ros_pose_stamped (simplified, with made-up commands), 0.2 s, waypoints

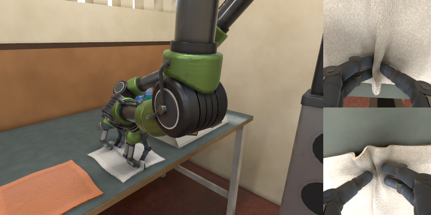R 575 48 17, 0 0 -100, -10 -100 0, 14, tips 0 -15 144, 12 15 145, -12 17 145. L 405 64 17, 0 0 -100, -9 -100 0, 8, tips 0 13 143, 12 -12 145, -12 -12 145. Base. Camera -106 513 448, 63 -71 -31, -75 -66 0
right_pose: {position: {x: 0.5746, y: 0.0484, z: 0.0172}, orientation: {x: 0.999, y: -0.049, z: 0.000, w: 0.000}}
right_gripper: {position: 0.0141}
right_thumb: {thumb_x: 0.0000, thumb_y: -0.0152, thumb_z: 0.1436}
right_index: {index_x: 0.0115, index_y: 0.0148, index_z: 0.1448}
right_middle: {middle_x: -0.0115, middle_y: 0.0173, middle_z: 0.1449}
left_pose: {position: {x: 0.4055, y: 0.0645, z: 0.0169}, orientation: {x: 0.999, y: -0.046, z: 0.002, w: 0.001}}
left_gripper: {position: 0.0078}
left_thumb: {thumb_x: 0.0000, thumb_y: 0.0129, thumb_z: 0.1433}
left_index: {index_x: 0.0115, index_y: -0.0120, index_z: 0.1446}
left_middle: {middle_x: -0.0115, middle_y: -0.0121, middle_z: 0.1448}
base: {forward: 0.0000, left: 0.0000, turn_left: 0.000}

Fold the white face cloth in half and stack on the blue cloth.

right_pose: {position: {x: 0.5744, y: 0.0484, z: 0.0141}, orientation: {x: 0.999, y: -0.043, z: 0.001, w: -0.003}}
right_gripper: {position: 0.0220}
right_thumb: {thumb_x: 0.0000, thumb_y: -0.0206, thumb_z: 0.1457}
right_index: {index_x: 0.0115, index_y: 0.0188, index_z: 0.1468}
right_middle: {middle_x: -0.0115, middle_y: 0.0193, middle_z: 0.1469}
left_pose: {position: {x: 0.4056, y: 0.0647, z: 0.0139}, orientation: {x: 0.999, y: -0.045, z: -0.001, w: 0.000}}
left_gripper: {position: 0.0211}
left_thumb: {thumb_x: 0.0000, thumb_y: 0.0202, thumb_z: 0.1455}
left_index: {index_x: 0.0115, index_y: -0.0191, index_z: 0.1467}
left_middle: {middle_x: -0.0115, middle_y: -0.0192, middle_z: 0.1469}
base: {forward: -0.0007, left: 0.0004, turn_left: 0.000}
